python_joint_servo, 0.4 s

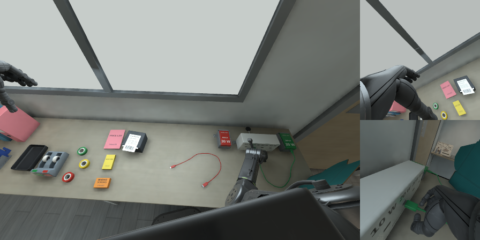R joints 8 -1 51 68 -40 -37 85, 368 -541 42, 40 -11 -91, -26 -97 0, 10, tips 14 23 90, 15 56 91, 6 36 62, -9 34 55, -18 33 49. L joints 153 75 -131 118 88 -73 42, 466 326 587, 0 0 -100, -100 0 0, 81, tips 13 10 103, 18 -89 104, 3 -90 105, -11 -90 102, -24 -88 86. Torso joints 906. Base. Head -12 52. Camera 126 -15 819, 60 -13 -79, -21 -98 0
right.servo_j([0.136, -0.018, 0.889, 1.185, -0.690, -0.639, 1.483])
right.gripper.move(0.010)
right.move_thumb(0.014, 0.023, 0.090)
right.move_index(0.015, 0.056, 0.091)
right.move_middle(0.006, 0.036, 0.062)
right.move_ring(-0.009, 0.034, 0.055)
right.move_little(-0.018, 0.033, 0.049)
left.servo_j([2.669, 1.304, -2.289, 2.067, 1.541, -1.270, 0.725])
left.gripper.move(0.081)
left.move_thumb(0.013, 0.010, 0.103)
left.move_index(0.018, -0.089, 0.104)
left.move_middle(0.003, -0.090, 0.105)
left.move_ring(-0.011, -0.090, 0.102)
left.move_little(-0.024, -0.088, 0.086)
torso.move(0.906)
base.move(0.000, 0.000, 0.000)
head.move(-0.208, 0.908)

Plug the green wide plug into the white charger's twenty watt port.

right.servo_j([0.138, -0.012, 0.891, 1.174, -0.691, -0.634, 1.485])
right.gripper.move(0.002)
right.move_thumb(0.014, 0.028, 0.090)
right.move_index(0.015, 0.047, 0.092)
right.move_little(-0.017, 0.032, 0.050)
head.move(-0.210, 0.909)
